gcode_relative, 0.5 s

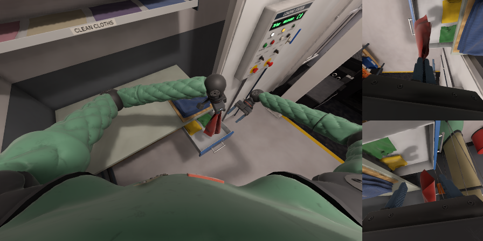R 621 -386 915, -40 65 -65, -85 -53 0, 77. L 522 -203 1126, 7 -30 -95, 98 21 0, 3. Base. Head 0 58. Camera 133 -7 1664, 52 0 -85, 0 -100 0

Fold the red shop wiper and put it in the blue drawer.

T1 G91 G1 X0.2 Y5.9 Z3.1 A3.3 B1.7 C0.0 S73.9
T2 G91 G1 X1.0 Y-1.1 Z-0.4 A-0.3 B0.1 C-18.2 S3.5
